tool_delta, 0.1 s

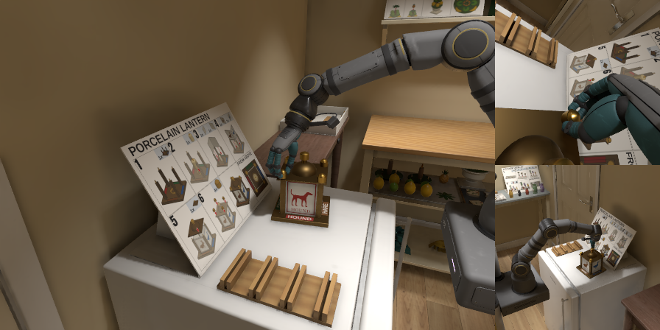R 81 326 701, 0 100 0, -82 0 -58, 13, tips 12 28 104, 18 54 105, 3 53 104. Base. Camera 459, -1 40 92, 100 3 0

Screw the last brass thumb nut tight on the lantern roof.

R500501499500500567488t504531484i499479491m501489497 B500500500
